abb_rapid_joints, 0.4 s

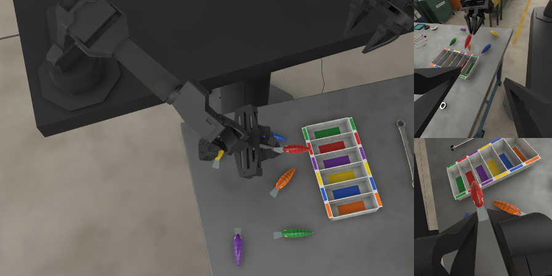R joints 35 24 86 37 47 120, 452 -81 82, 9 61 -79, 97 -24 -8, 15. L joints 46 -20 133 41 20 103, 297 160 167, 38 -71 -59, -91 -18 -37, 66. Camera 864 -288 1223, -39 6 -92, 28 96 -6
T_ROB_R: MoveAbsJ [35.4,24.2,86.5,37.2,47.4,120.5], vmax, fine, tool0;
T_ROB_R: g_MoveTo 15.4;
T_ROB_L: MoveAbsJ [46.0,-20.2,132.6,41.5,19.6,103.1], vmax, fine, tool0;
T_ROB_L: g_MoveTo 66.0;

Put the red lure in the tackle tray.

T_ROB_R: MoveAbsJ [41.6,35.3,67.9,30.4,55.9,129.8], vmax, fine, tool0;
T_ROB_R: g_MoveTo 13.6;
